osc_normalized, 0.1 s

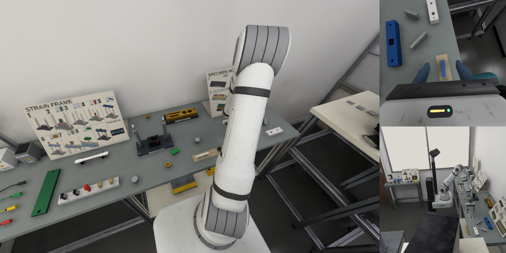R 379 -335 85, -3 -58 -82, -99 10 -3, 66. Base. Camera -2 123 734, 63 -22 -75, -33 -94 0

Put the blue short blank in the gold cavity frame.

[0.002, -0.001, -0.004, 0.000, 0.000, 0.000, -0.20, 0.000, 0.000, 0.000]
